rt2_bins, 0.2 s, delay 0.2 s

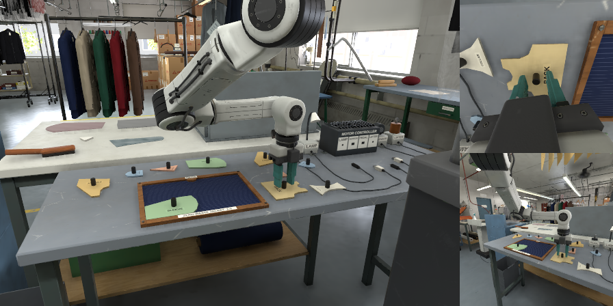R 598 -189 891, 0 0 -100, -10 100 0, 38. Base. Camera -170 281 1295, 88 -33 -33, -35 -94 1

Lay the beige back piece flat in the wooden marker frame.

0 128 128 127 128 128 128 255 128 128 128
